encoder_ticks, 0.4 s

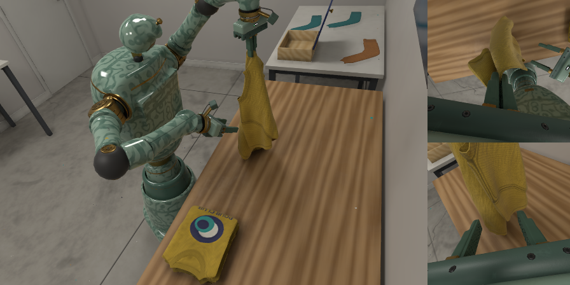R joints 113 49 -109 133 -138 33 40, 448 -33 257, 42 73 -55, 87 -49 1, 61. L joints 149 4 -124 52 -88 135 140, 507 95 498, -1 7 -100, -47 -88 -5, 2. Torso joints 306. Base. Camera 823 -807 947, -38 64 -66, 91 40 -13
3333,2603,802,3558,478,2426,2508,61,3740,2096,641,2639,1043,3584,3638,2,306,0,0,2048

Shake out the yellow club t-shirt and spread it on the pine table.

3273,2581,855,3578,338,2527,2600,61,3730,2104,655,2638,1049,3557,3732,0,306,0,0,2048
